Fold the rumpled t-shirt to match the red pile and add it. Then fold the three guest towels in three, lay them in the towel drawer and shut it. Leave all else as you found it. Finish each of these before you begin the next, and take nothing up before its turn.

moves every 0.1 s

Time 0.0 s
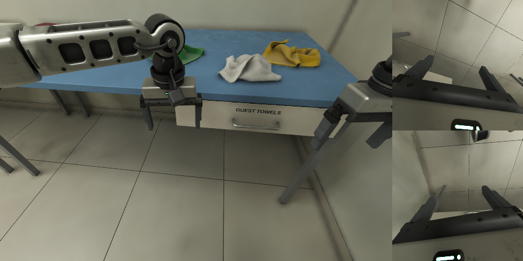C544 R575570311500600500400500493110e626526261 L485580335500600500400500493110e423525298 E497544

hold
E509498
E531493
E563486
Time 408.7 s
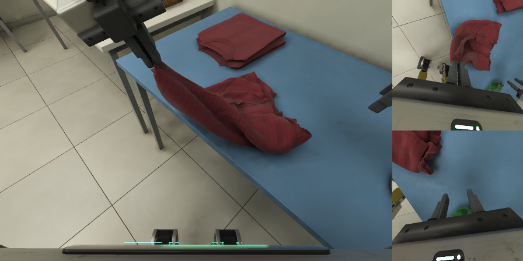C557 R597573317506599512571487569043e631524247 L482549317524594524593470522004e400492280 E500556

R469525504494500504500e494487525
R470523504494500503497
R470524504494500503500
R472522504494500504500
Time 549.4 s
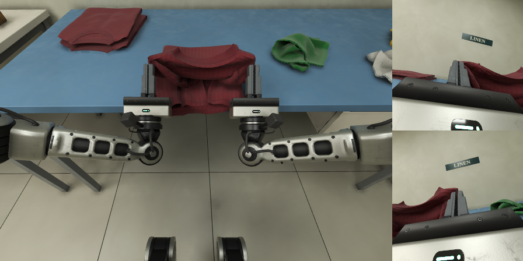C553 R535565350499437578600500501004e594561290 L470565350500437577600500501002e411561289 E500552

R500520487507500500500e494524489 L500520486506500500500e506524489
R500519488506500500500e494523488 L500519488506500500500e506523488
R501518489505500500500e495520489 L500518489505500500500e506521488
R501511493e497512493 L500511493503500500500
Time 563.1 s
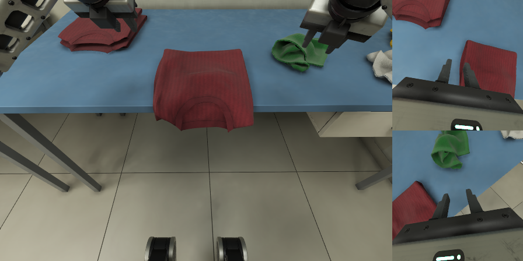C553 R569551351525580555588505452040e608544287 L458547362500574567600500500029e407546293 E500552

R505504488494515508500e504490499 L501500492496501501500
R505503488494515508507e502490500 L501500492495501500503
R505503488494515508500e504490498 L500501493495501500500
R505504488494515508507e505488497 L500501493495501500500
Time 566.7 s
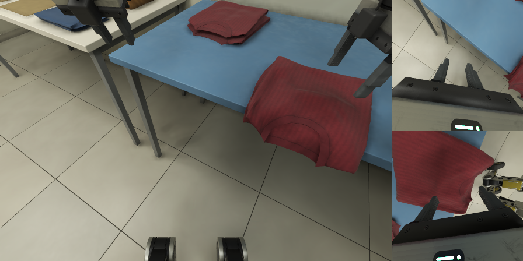C553 R577557328500600500502500400096e619528276 L458547347503590542600500492040e403535292 E500552

B500500579
B500500577
B500500575
B500500571
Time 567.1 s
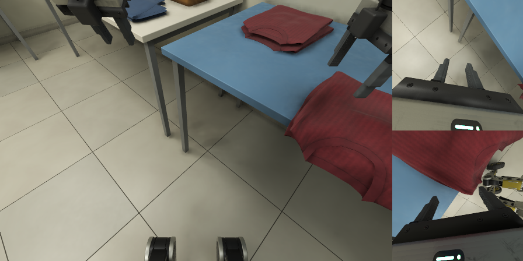C553 R577557328500600500502500400096e619528276 L458547347503590542600500492040e403535292 E500552

B500500566
B500500561
L501500500 B500500555
B500500549
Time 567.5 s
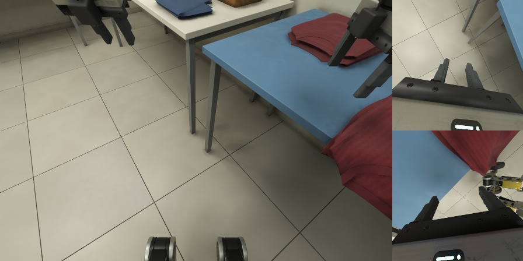C553 R577557328500600500502500400096e618528278 L458547347503590542600500492040e402535290 E500552

R501500500 B500500541
B500500533
R501500499 B500500525
L501500500 B500500517
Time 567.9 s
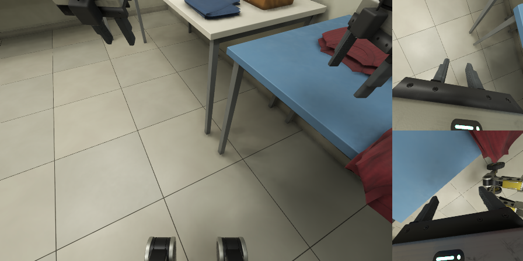C553 R577557328500600500502500400096e619528276 L458547347503590542600500492040e403535292 E500552

R501500499 B500500508
L501500500 B503500502
B510500499
B519500499
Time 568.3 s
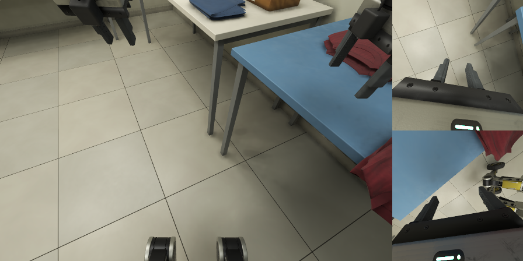C552 R577557328500600500502500400096e619528276 L459547347503590543600500492040e403535293 E500552

B529500500
B537500500
B544500500
B551500500
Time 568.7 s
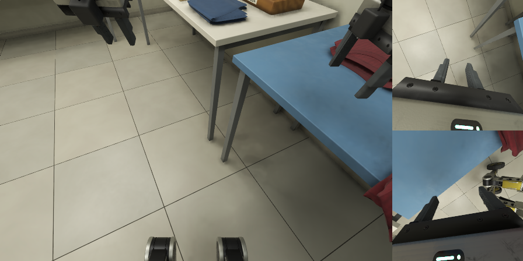C552 R577557328500600500502500400096e619528275 L459547347503590543600500492040e403535293 E500552

R500500501 B556500500
B561500499
B564500499
B566500500
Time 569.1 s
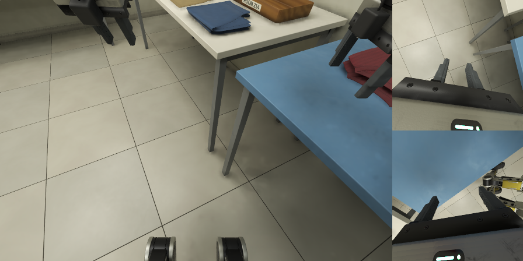C553 R577557328500600500502500400096e619528275 L459547347503590542600500492040e403535293 E500552

B567500500
B567500500
B565500499
B562500499
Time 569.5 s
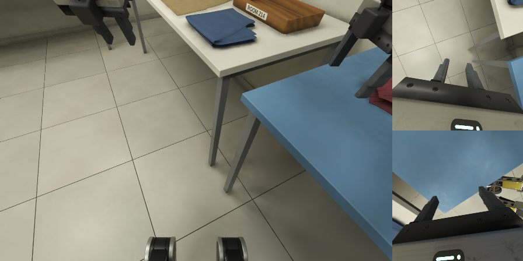C553 R577557328500600500502500400096e619528275 L459547347503591542600500492040e403535292 E500552

B559500500
B554500500
B547500500
B540500500
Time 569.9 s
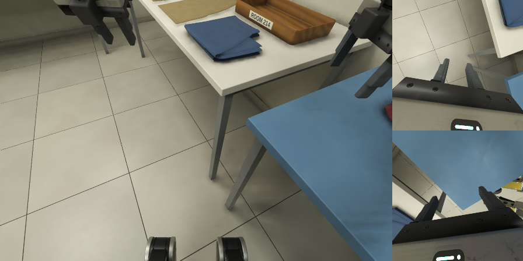C553 R577557328500600500502500400096e619528275 L459547347503591542600500492040e403534292 E500552

B532500500
B524500499
B515500499
B506500500
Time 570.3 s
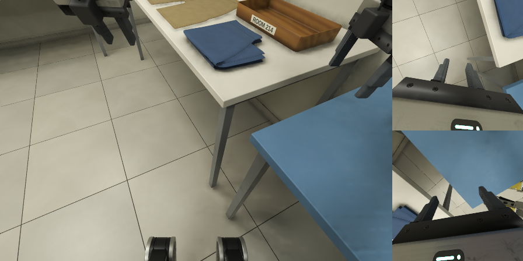C553 R577557328500600500502500400096e619528276 L459547347503591542600500492040e403534293 E500552

B501500497
B500500489
B500500479
L501500501 B500500471
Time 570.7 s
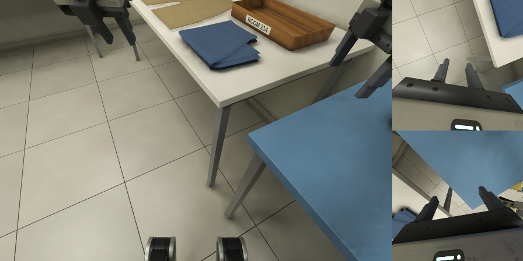C553 R577557328500600500502500400096e620528274 L459547347503590542600500492040e404535294 E500552

R501500499 B500500463
B500500455
L501500500 B501500448
B501500442
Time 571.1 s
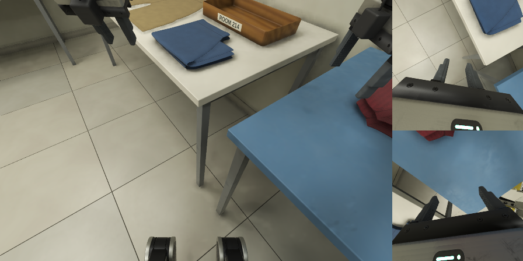C553 R578557328500600500502500400096e619528275 L459547347503591542600500492040e404534293 E500552

B500500436
B500500431
R501500499500501500500 B500500427
B500500424
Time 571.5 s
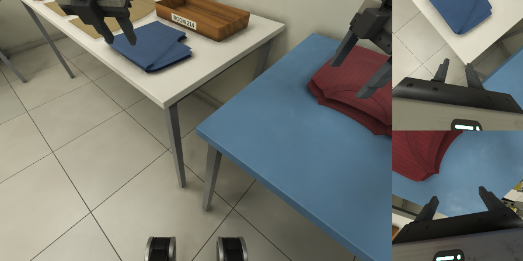C553 R578557328500600500501500400096e619528275 L459547347503591542600500492040e404534293 E500552

L501500500 B500500422
B500500421
B500500421
B500500421
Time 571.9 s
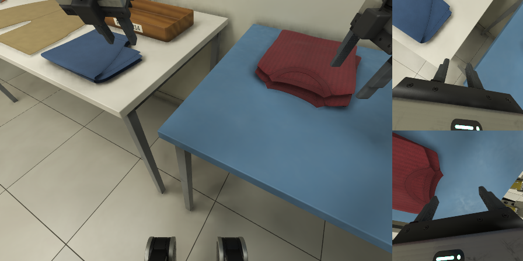C553 R578557328500600500501500400096e619528275 L459547347503591542600500492040e404534293 E500552

B500500423
B500500426
B500500429
B500500434
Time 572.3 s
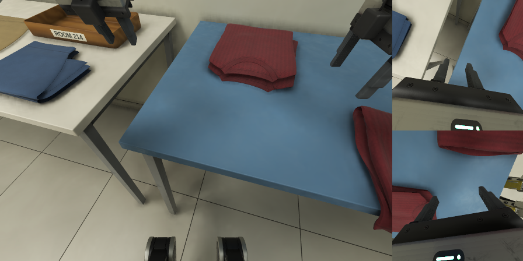C553 R578557328500600500501500400096e619528275 L459547347503591542600500492040e404534293 E500552

B500500439
L499500500 B500500445
B500500452
B500500460
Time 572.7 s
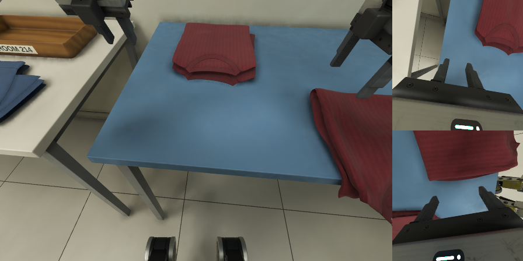C553 R578557328500600500501500400096e619528275 L459547347503591542600500492040e404534293 E500552

R499500501 B500500468
L499500500 B500500476
B500500484
R499500500500499500500 L499500499
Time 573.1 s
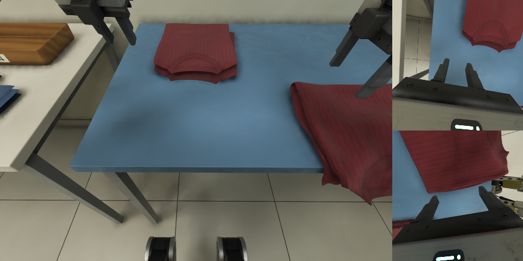C553 R578557328500600500501500400096e619528275 L459547347503591542600500492040e404534293 E500552

hold
L499500500
hold
hold
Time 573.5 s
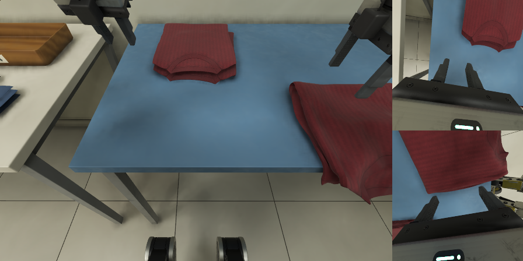C553 R577557328500600500502500400096e619528275 L459547347503590542600500492040e403535293 E500552

L510506515502499500497e505493504
L520512529505498500496e515494510
L523515534506499500500e520500512
L523515534506499499497e523506512
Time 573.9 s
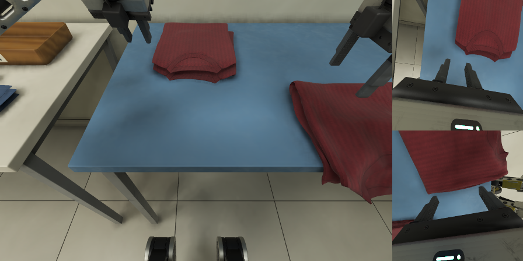C553 R577557328500600500502500400096e619528275 L466552359502588548600501494033e409533296 E500552

L523514534506498499500e525506512
L523514534506498500500
L523514535506498500500
L523514535506499499496
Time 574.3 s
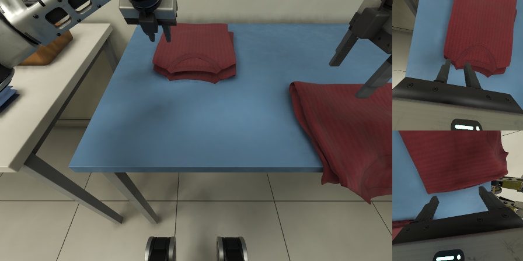C553 R577557328500600500502500400096e619528275 L476558375501583555600500497029e420535301 E500552

L524515534506499499500
L524515534506498500500
L524514534506498500500
L523514534506498500495
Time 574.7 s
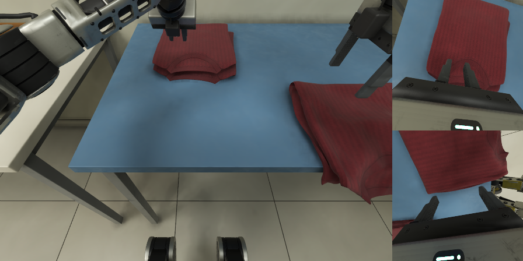C553 R577557328500600500502500400096e619528275 L486564390500579562600500500024e435536305 E500552

L523514534506499500500
L523514532506499500500
L517516521
L511517511
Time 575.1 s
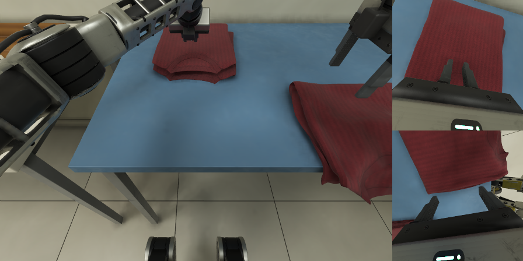C553 R577557328500600500502500400096e619528275 L494571401499575566600500502024e453536306 E500552

L507519506501500499500
L507518505
L505511503501500500500
hold
